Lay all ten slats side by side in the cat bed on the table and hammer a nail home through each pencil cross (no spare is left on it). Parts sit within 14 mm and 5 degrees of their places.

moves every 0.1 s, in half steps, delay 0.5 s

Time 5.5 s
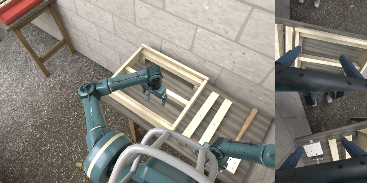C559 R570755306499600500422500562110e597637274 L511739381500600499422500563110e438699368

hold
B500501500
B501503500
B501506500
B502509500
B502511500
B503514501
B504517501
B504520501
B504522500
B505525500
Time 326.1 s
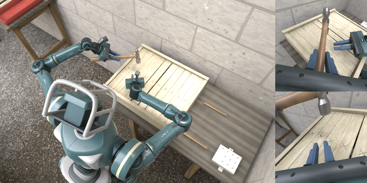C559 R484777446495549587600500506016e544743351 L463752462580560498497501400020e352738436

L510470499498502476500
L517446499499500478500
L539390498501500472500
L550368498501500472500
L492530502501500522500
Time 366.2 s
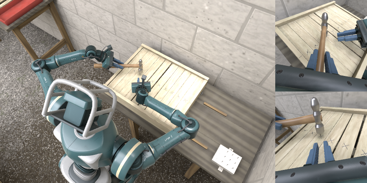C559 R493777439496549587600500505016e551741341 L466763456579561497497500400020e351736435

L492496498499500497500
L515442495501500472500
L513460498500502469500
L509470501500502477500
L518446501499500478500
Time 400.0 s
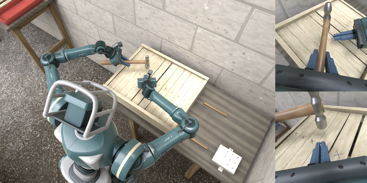C559 R501781446494554584600502505003e551741342 L476766460569572498497500400020e365732442

R500512500
R500512500
R501516503
R501518503497500501508
R501516503
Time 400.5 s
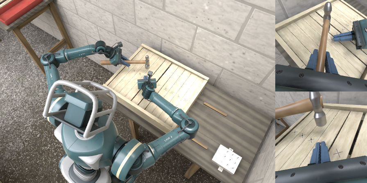C559 R501783446494554584600502505003e551743342 L476766460569572498497500400020e365732442

R502510501498500499508
hold
hold
R500508500497502501500
hold
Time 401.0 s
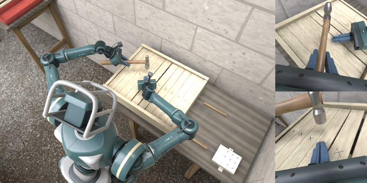C559 R501785446494554584600503506002e551744342 L476766460569572498497500400020e365732442

hold
R500506500497500501492
R500504500496500500500
R501504503487500499500
R501502503475500499500
R501502503471500498500
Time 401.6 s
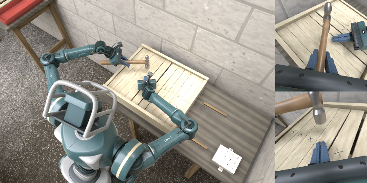C559 R501785446495553584600502505001e551745342 L476766460569572498497500400020e365732442

R501502503472500497500e482450526 Le498502499
R500504500482500499500
R500506500
hold
hold
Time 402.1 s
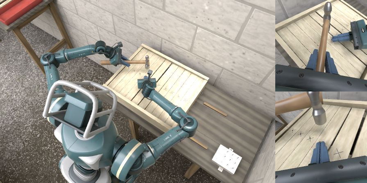C559 R501785447495563577600502505001e549737346 L476766460569572498497500400020e365732442

hold
L502492466520500498500
L503484437537500497500
L507466443530502497500
L504470479
L484534500
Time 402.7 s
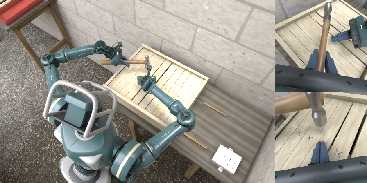C559 R501785447495571570600502505001e547733348 L476766460569572498497500400020e365732442

L465598504
L474568501
L501486498
L525426497e530466511
L533410499
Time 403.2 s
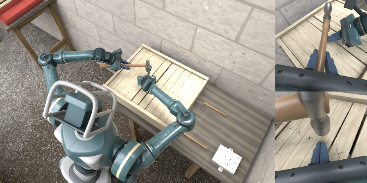C559 R501785447495571571600502505001e547733348 L476762451569571511496518402020e362730441

L503492502
L467592504
L468580502
L499492497
L525424497501500503500
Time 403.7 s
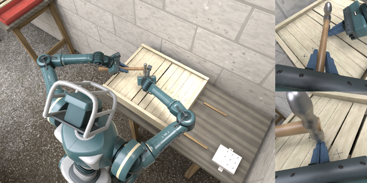C559 R501785447495571571600502505001e547733348 L475764451569572511496518402020e363728441

L535406500
L504492500e498494499
L467596501
L467582501
L496502507497500498500
